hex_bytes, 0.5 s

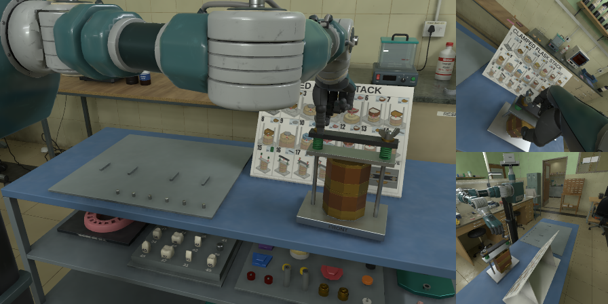R 202 294 781, 0 100 0, 40 0 92, 28, tips 15 18 124, 14 79 125, 6 43 74, -10 40 66, -22 39 59. Base. Camera 1397, -1 41 91, 100 2 0

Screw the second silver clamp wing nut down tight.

9758C17F77F87FE803BD680080080080C7DB8028008008008008008008008008007FF7FF7FD
